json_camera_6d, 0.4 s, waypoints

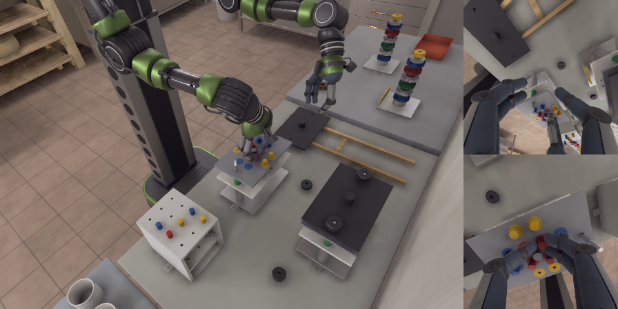R 72 -3 844, 5 70 72, -83 43 -36, 11, tips 0 -15 145, 12 14 146, -12 14 146. L 252 -149 856, -11 74 66, 25 66 -71, 43, tips 0 31 145, 12 -29 147, -12 -29 146. Base. Camera 800, -9 -68 -73
{"right": {"position": [0.072, -0.003, 0.844], "rotation": [0.562, 0.572, -0.597, -0.825, 0.432, -0.364], "gripper": 0.011, "thumb": [0.000, -0.015, 0.145], "index": [0.012, 0.014, 0.146], "middle": [-0.012, 0.014, 0.146]}, "left": {"position": [0.252, -0.149, 0.856], "rotation": [0.963, -0.085, 0.254, 0.245, 0.664, -0.707], "gripper": 0.043, "thumb": [0.000, 0.031, 0.145], "index": [0.012, -0.029, 0.147], "middle": [-0.012, -0.029, 0.146]}, "base": [0.000, 0.000, 0.000]}

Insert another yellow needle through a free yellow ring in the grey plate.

{"right": {"position": [0.046, -0.027, 0.777], "rotation": [0.562, 0.569, -0.601, -0.826, 0.432, -0.363], "gripper": 0.015, "thumb": [0.000, -0.017, 0.145], "index": [0.012, 0.015, 0.146], "middle": [-0.012, 0.016, 0.146]}, "left": {"position": [0.251, -0.148, 0.855], "rotation": [0.963, -0.085, 0.254, 0.245, 0.664, -0.707], "gripper": 0.043, "thumb": [0.000, 0.031, 0.145], "index": [0.012, -0.030, 0.147], "middle": [-0.012, -0.029, 0.146]}, "base": [0.000, 0.000, 0.000]}
